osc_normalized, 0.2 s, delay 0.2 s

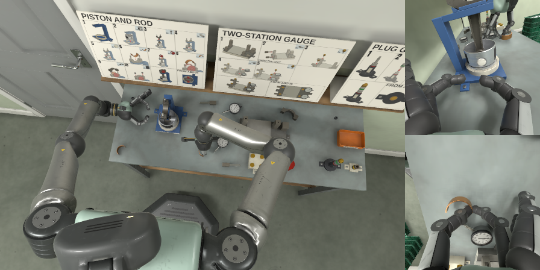R 467 -117 34, 0 0 -100, 98 18 0, 0, tips 0 -8 144, 23 85 142, 0 5 146, -23 86 142. L 592 159 57, 8 -98 -18, -96 -2 -29, 22, tips 0 21 129, 23 -103 129, 0 -19 131, -23 -99 132. Base. Camera 165 -145 1307, 27 3 -96, 12 -99 0

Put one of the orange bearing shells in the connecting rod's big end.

[-0.002, 0.002, 0.087, 0.000, 0.000, 0.000, 1.00, 0.000, 0.000, 0.000, 0.000, 0.009, -0.008, 0.000, 0.000, 0.000, 0.000, 0.000, 0.000, 0.000, 0.000, 0.000, 0.000, 0.000, 0.000, 0.65, 0.000, 0.000, 0.000, 0.000, 0.000, 0.000, 0.000, 0.000, 0.000, 0.000, 0.000, 0.000, 0.000, 0.000, 0.000]
